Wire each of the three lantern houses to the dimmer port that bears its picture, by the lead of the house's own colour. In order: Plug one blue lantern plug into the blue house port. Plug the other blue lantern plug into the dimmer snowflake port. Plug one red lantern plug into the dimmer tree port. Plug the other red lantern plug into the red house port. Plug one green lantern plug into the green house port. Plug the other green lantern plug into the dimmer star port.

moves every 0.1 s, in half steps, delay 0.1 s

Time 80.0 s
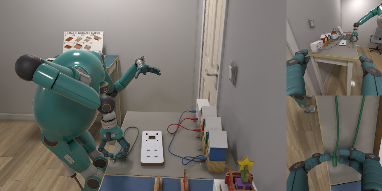C521 R468653477510599499599490488016t500483630i512516630m488516631e397556474 L505617645521507402403512480126t500575645i512426647m488426647e440664699

Rt500505500i500495500m500495500
R500502500
Rt500504500i500495500m500495500
Rt500503500i500495500m500498500
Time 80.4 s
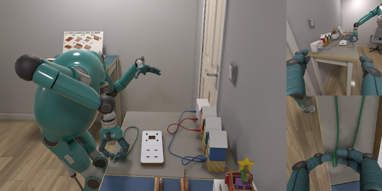C521 R468653477510599499599490488007t500488630i512511631m488512630e397556474 L505617645521507402403512480126t500575645i512426647m488426647e440664699

R500502500500500500500t500498500i500495500m500501500
Ri500495500
Ri500494500
Ri500495499
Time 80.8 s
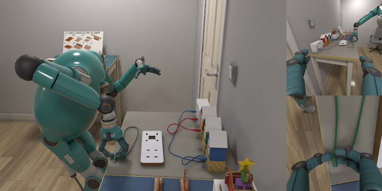C521 R468653477510599499599490488007t500486630i512507631m488512630e397556474 L505617645521507402403512480126t500575645i512426647m488426647e440664699

Ri500494500
Rt500504498i500497498m500498499
Rt500512493i500492494m500492496
Rt500518488i500487490m500486493
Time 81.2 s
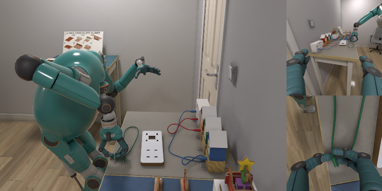C521 R468653477510599499599490488003t500487629i512503631m488512630e397556474 L505617645521507402403512480126t500575645i512426647m488426647e440664699

Rt500519486i500485489m500485491
Rt500519487m500485492
hold
Ri500484489
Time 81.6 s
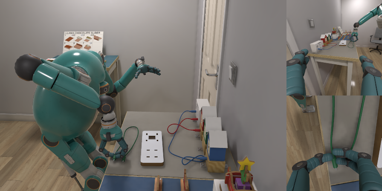C521 R468653477510599499599490488001t500489629i512504631m488510629e397556474 L505617645521507402403512480126t500575645i512426647m488426647e440664699

R502502500t500519486m500485492
hold
hold
hold
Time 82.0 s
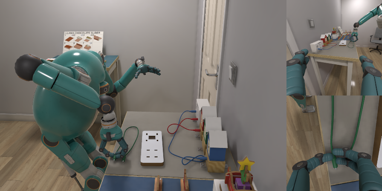C521 R468653477510599498599489488001t500489629i512504631m488510629e397556474 L505617645521507402403512480126t500575645i512426647m488426647e440664699

R502482502
R508462503500506500500
R524450504502536504500t500518487i500484489m500486492
R540452506503568506500t500515490i500487492m500489494e530510485
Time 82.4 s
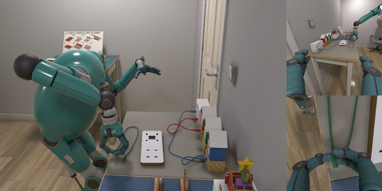C521 R470647477509600498597490477001t500489629i512504631m488510629e397555474 L505617645521507402403513480126t500575645i512426647m488426647e440664699

R551464509505586507500t500514491m500489495e550516479
R555478509505592507500t500516489i500486491m500488494e561520476
R553488509507596507500t500518487i500484489m500486492
R551492509508596505500t500520485i500483488m500484491
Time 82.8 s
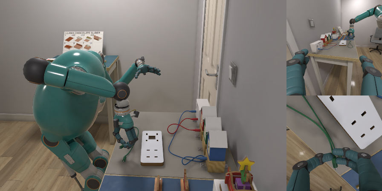C521 R481641479502600498562497422001t500489630i512504631m488510630e409559470 L505617645521507402403512480126t500575645i512426647m488426647e440664699

R548496507508596503500
R546498506508596501500
R544498506508596499500
R544498506508596499500
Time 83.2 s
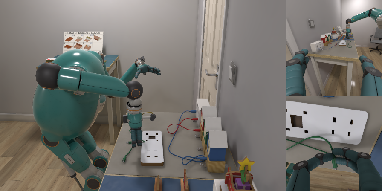C521 R491640481501600503496503400000t500489630i512504631m488510630e418563467 L505617645521507402403512480126t500575645i512426647m488426647e440664699

R542498506508594497500i500482487
R540500506509594495500
R540498506507596493500
R539500508507596493500
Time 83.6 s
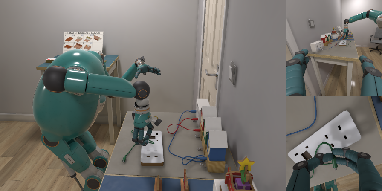C521 R500640483507600506433509426000t500489630i512504632m488510630e423565466 L505617645521507402403512480126t500575645i512426647m488426647e440664699

R539500508505596492500
R539500508503596492500
R539500508503596490500
R539502508501596490500
